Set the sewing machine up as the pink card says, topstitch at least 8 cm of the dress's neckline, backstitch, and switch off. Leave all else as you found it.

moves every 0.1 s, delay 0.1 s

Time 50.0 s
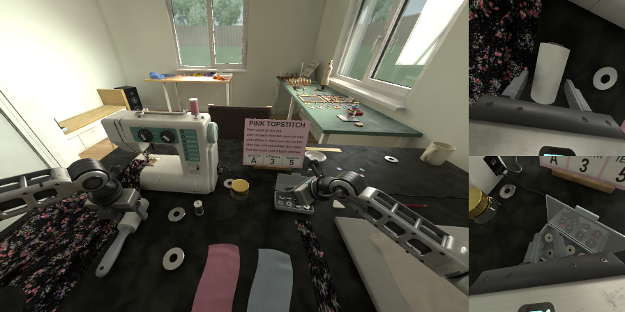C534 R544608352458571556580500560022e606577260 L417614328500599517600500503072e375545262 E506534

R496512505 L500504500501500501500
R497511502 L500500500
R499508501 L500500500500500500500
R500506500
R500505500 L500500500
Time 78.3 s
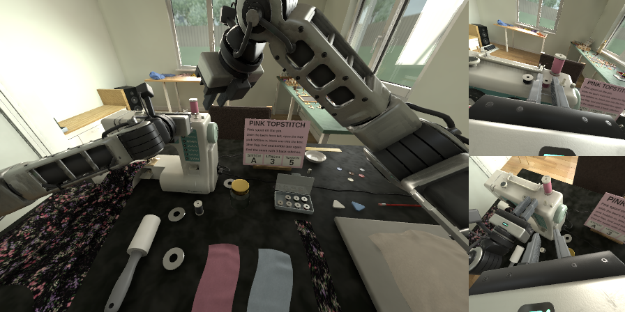C534 R486528348459571557581500559027e565532301 L458543373505513599600500495018e392551288 E506534

L499488493
L498488482
L496496467
L493506460
L489514463
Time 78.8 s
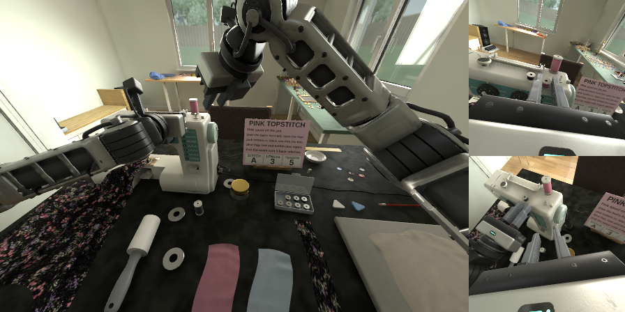C534 R486528348459571557581500559027e565532301 L457539363505513599600500495018e389549286 E506534

L483524475
L474535491
L468542503
L465546509
L464547510
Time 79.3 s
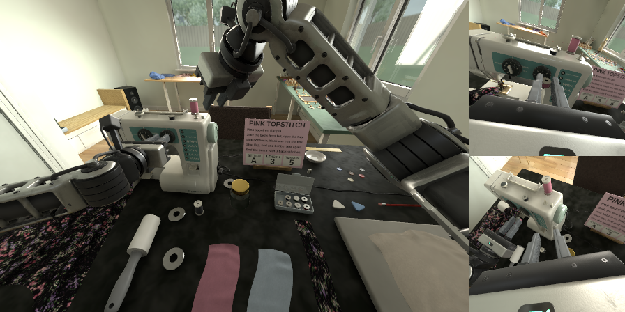C534 R486528348459571557581500559027e565532301 L445556355505513599600500495018e379549270 E506534

L464548511
L464547511
L464547510
R489502507501500501500 L463547510
R468506518503501502500 L464547510
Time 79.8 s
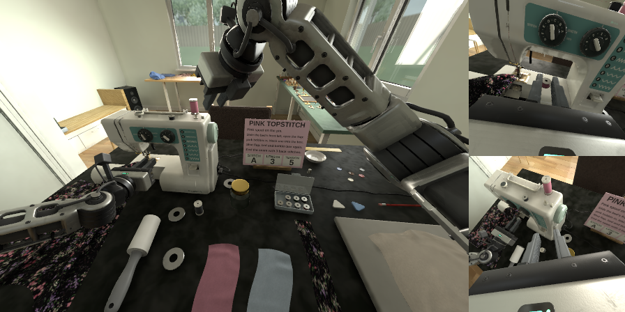C534 R486528348458571557581500559027e565532301 L426581361505513599600500495018e374548260 E506534

R453509527505502503500 L467545512500501500500
R448510529506502504500 L471541515e505513506
R449510530506501504500 L481533520500502500500e508515512
R449509530506501504500 L493523527500504500500
R460507523505501504500 L499514523
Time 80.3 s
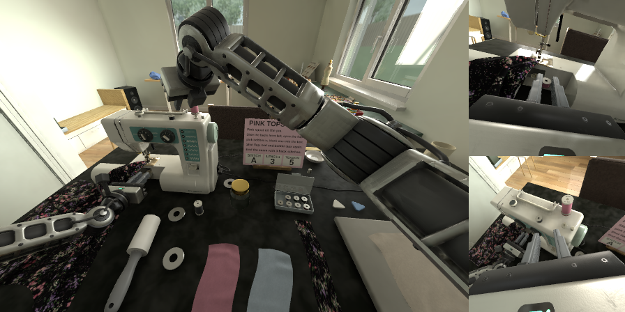C534 R462532362456564563582500557027e546531301 L412602370508513599600500492018e377554262 E506534

R479503511 L500505512
L501500503500501500500
R500499500
L500500500500500500500
hold
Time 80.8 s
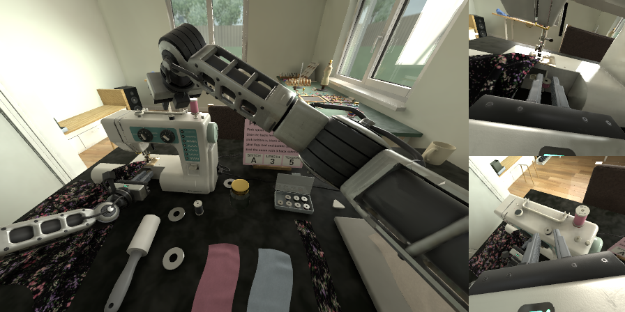C534 R454533367455560566582500557027e537530299 L412604374510513599599500490018e379558265 E506534

hold
R496506506 L498501505
R491512513e490495497 L496503510
R489515516 L495503512
R490513515500501500500 L496501509
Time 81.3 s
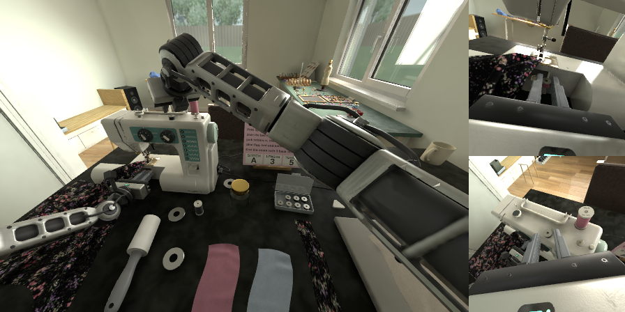C534 R451537370455560566583500556027e535530299 L411605377510513599599500490018e380560266 E506534

R492512510 L495500506500499500500
R495509507 L492500503
R497508505 L491500501500499500500
R498508504 L492500501500498500500
L495500503
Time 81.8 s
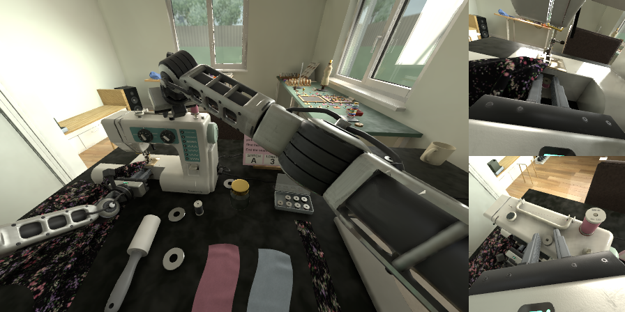C534 R448543375455560566583500556027e528529296 L407606379509513599600500491018e381560268 E506534

L499500506500498500500
L501500507500498500500
L501500507500498500500
L500500507500498500500
L500500506
